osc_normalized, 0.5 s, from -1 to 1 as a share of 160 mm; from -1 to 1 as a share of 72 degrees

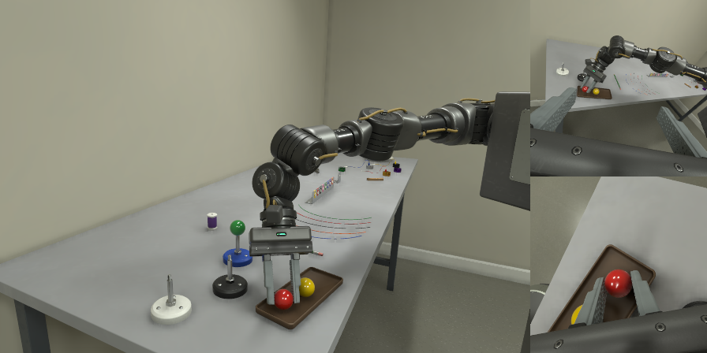R 746 -76 874, 15 50 -85, 96 -28 0, 33. L 570 274 1206, 16 -94 -30, -97 -21 12, 110. Camera 991 413 1225, -38 -89 -24, -92 39 1

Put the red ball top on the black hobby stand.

[0.069, -0.112, 0.376, 0.000, -0.001, -0.117, 0.56, 0.000, 0.000, 0.000, 0.000, 0.000, 0.000, -1.00]
